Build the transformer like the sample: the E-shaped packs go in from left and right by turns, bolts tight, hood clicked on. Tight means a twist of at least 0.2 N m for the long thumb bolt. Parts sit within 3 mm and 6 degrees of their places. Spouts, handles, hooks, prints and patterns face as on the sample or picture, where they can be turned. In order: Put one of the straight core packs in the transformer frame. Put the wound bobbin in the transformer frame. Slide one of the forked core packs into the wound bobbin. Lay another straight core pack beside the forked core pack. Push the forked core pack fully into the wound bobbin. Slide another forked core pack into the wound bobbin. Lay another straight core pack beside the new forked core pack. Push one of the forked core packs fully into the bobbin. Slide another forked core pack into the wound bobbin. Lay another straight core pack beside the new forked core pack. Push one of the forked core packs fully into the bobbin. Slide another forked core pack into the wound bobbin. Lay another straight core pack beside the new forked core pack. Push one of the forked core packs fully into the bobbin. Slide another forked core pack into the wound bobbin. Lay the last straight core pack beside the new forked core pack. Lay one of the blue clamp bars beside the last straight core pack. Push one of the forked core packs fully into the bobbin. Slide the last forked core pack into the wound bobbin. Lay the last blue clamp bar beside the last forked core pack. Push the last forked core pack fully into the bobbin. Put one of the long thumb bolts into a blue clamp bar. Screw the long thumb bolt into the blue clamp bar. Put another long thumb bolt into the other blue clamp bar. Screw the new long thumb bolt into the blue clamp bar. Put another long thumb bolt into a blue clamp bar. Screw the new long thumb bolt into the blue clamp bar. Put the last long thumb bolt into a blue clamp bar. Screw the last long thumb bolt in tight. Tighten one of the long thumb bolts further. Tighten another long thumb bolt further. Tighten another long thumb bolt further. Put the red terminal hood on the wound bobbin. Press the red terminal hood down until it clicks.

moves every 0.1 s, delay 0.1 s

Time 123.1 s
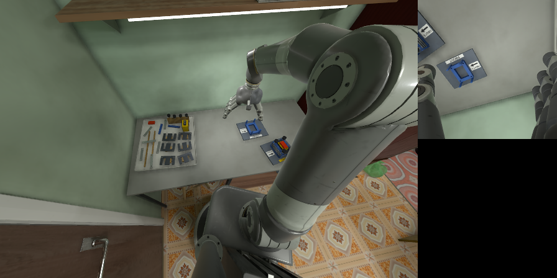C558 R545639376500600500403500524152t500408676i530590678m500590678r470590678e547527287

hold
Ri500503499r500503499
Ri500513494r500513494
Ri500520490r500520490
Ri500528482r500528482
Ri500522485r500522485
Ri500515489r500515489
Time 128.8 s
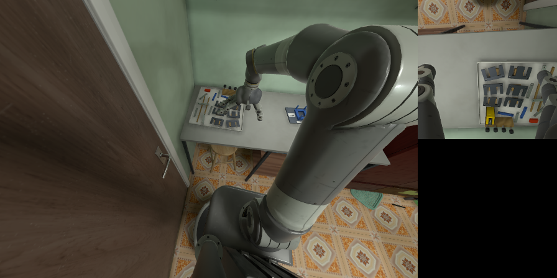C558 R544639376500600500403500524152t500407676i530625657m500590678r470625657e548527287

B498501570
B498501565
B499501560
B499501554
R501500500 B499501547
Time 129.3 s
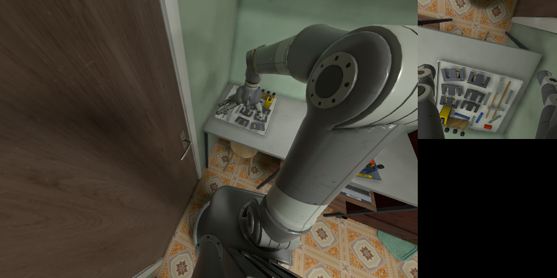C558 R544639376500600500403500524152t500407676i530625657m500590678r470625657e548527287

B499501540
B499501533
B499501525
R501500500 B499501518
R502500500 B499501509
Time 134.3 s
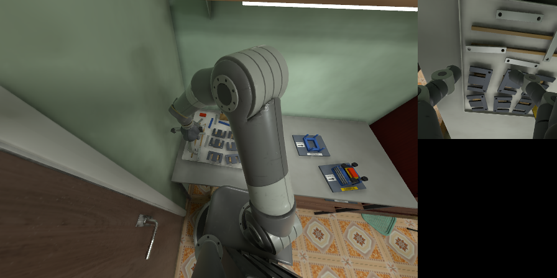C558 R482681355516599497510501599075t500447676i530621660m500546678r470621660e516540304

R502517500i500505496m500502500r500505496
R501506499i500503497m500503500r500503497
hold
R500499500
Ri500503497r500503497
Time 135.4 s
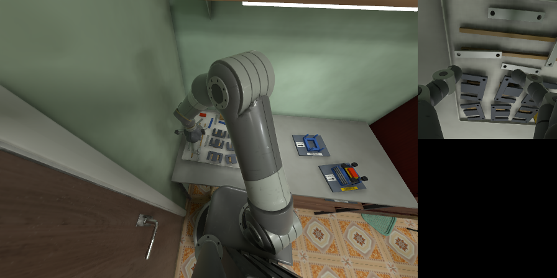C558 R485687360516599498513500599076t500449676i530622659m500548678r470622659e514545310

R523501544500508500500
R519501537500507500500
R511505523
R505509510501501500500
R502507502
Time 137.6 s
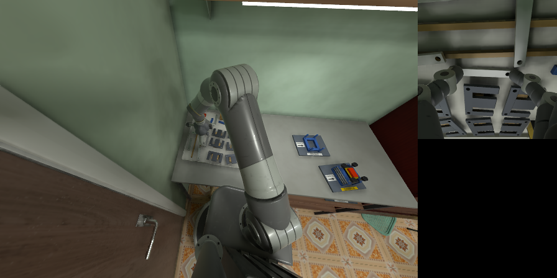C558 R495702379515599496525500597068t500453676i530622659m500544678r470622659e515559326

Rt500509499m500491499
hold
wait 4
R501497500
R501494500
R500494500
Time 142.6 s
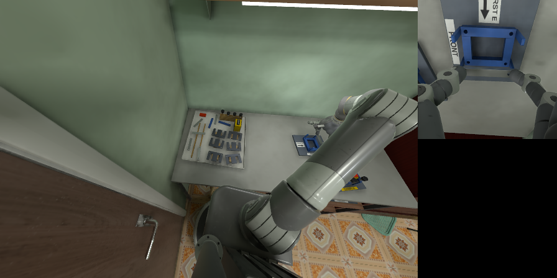C558 R676686369516599499504500600067t500455677i530622659m500545679r470622660e605566309

hold
hold
R499505500501501500500
R497512501501502500500
R496518501500503500500
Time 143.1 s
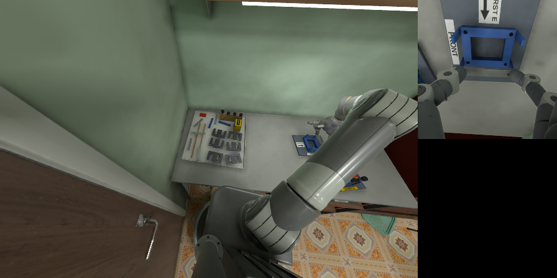C558 R676687369516599499504500600067t500455677i530622659m500545679r470622660e606566309

R496521501500503500500
R499516501
R502509500
R504503500
R503501499
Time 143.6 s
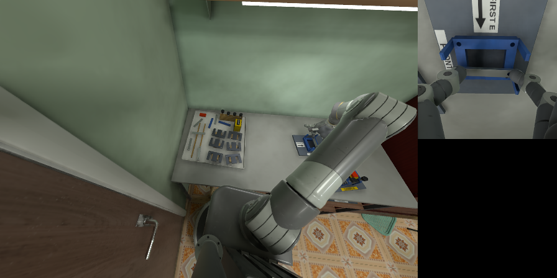C558 R675696369516599499507500600067t500455677i530622659m500545679r470622660e607571312

R502500501
hold
R500500502
R500499503
R500499502500499500500
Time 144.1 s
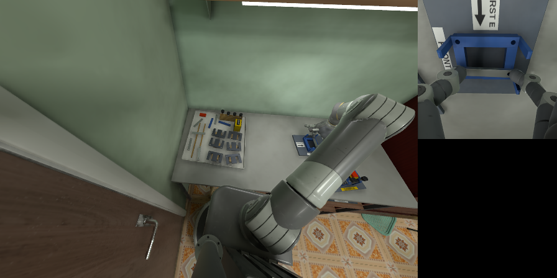C558 R676696370516599499508500600067t500455677i530622659m500545679r470622660e607572312

R500499502500498500500
R501499501500497500500
R501499501500497500500
R500500500
R500500500501499500500
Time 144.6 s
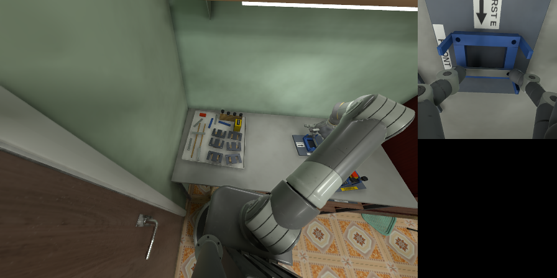C558 R676696370516599499504500600067t500454677i530622659m500544679r470622660e608572312

hold
hold
hold
hold
Rt500485499m500510500
Rt500483500
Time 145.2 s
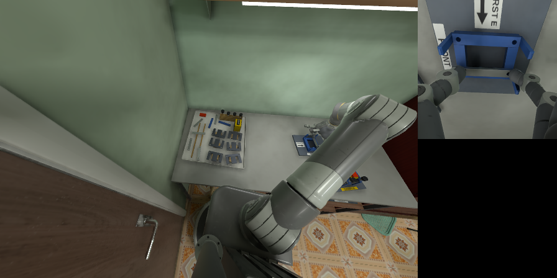C558 R676696370516599500503500600067t500454677i530622659m500544679r470622660e608572312

Rt500483500
R500500499t500493500m500506500
Rt500502500m500502500
Rt500505499
Rt500505499
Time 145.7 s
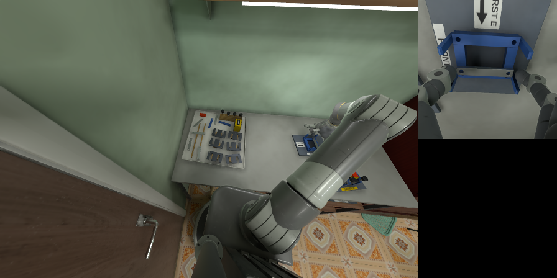C558 R676696370516599500503500600091t500441677i530622659m500555679r470622659e608572311

hold
hold
Rt500501500
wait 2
R498498500t500508500i500503497m500493499r500503497
R495496499t500512500m500489499
R491497499500501500500t500512500m500489499
R489501499t500501500i500503497m500499500r500503497
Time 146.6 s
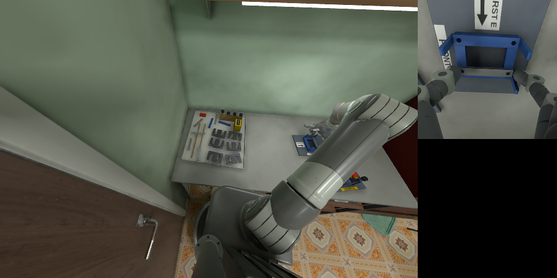C558 R675695369516599500503499600076t500450676i530622660m500549678r470622660e607571311

R493503499t500509499i500501499m500485498r500502498
R498503499t500503500i500503497m500497500r500503497
R501503500t500504500m500495500
R501502500t500511499i500503497m500486498r500503497
R502502500t500521495i500499501m500469491r500499501
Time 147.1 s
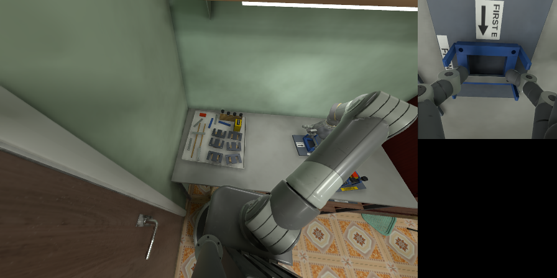C558 R672696369516599500504500600058t500458676i530620661m500539677r470620661e606570312

R503502499t500499500i500503497m500502501r500503497
R504501499t500493501i500505496r500505496
R505500500
R505500500
R506500500i500504496r500504496
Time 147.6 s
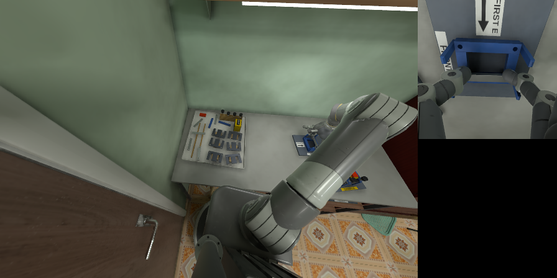C558 R674697369516599500504500600051t500462675i530621660m500536678r470621660e607571312

R505500500
R504500500i500503497r500503497
Ri500505496r500505496
hold
Ri500503497r500503497
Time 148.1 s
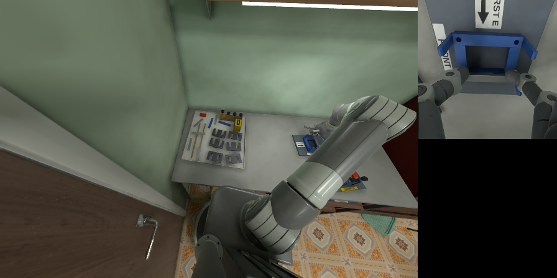C558 R677697369516599500504500600055t500460676i530622659m500538678r470622660e609573311

hold
R500498500t500496500m500504500
R497493500t500493500m500507500
R493485500
R494471500500501500500
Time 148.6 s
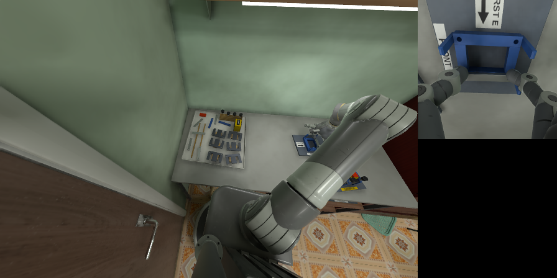C558 R676696369516599500504500600061t500457676i530625657m500541678r470625657e608572311

R495462501499502500500
R490465503499507501500
R482476506500513501500
R469487510500522501500
R457496513500531502500
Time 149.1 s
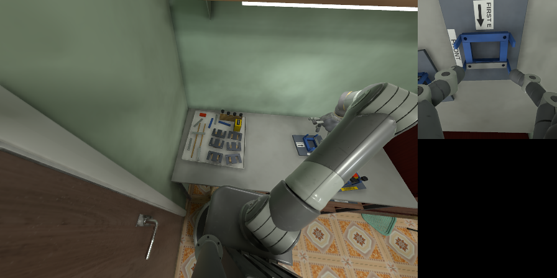C558 R671680370516599498515499599068t500453676i530625657m500545678r470625657e601562310

R447500517501538502500
R442500518501543502500
R440499518501544502500
R439500518501544501500
R440500518502544501500
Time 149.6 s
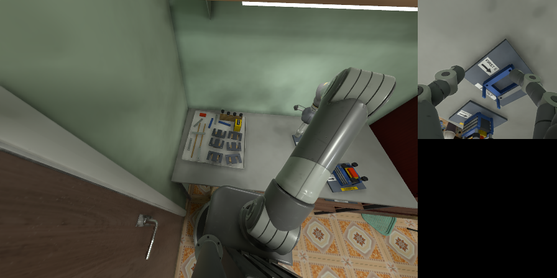C558 R641678379508599492578499563069t500453676i530625657m500545678r470625657e584558319

R440500518502544501500
R440500518502544501500
R440500518502543500500e467494506
R440500517502543499500
R442500517502542499500
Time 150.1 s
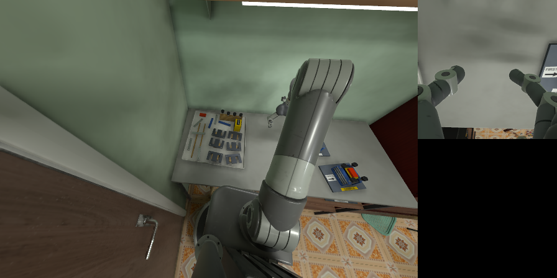C558 R607679389500600492598499482069t500453676i530625657m500545678r470625657e564554325

R442500517502542499500
R443500517502542499500
R442500517502541498500
R443500517501541498500
R446500516500539498500
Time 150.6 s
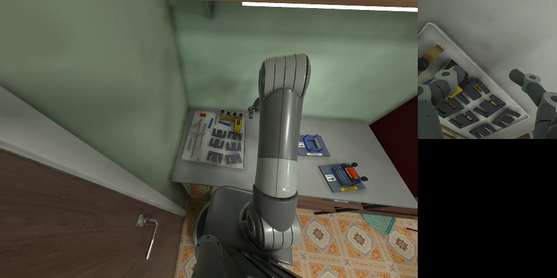C558 R575679399499600497554498416069t500453676i530625657m500545678r470625657e541554327

R453500514500534498500
R465501510500525499500
R479500506501516500500
R490500503501508500500
R497500501500502500500
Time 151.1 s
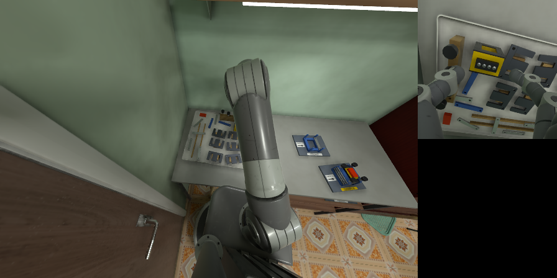C558 R552679406500600498499498400069t500453676i530625657m500545678r470625657e523558328

hold
hold
hold
hold
R500507499
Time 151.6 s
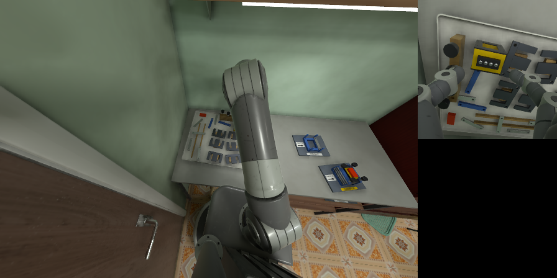C558 R551679406500600498497498400069t500453676i530625657m500545678r470625657e523559328

R501515498
R502522498500501500500
R502525499
R501521499
R500513499
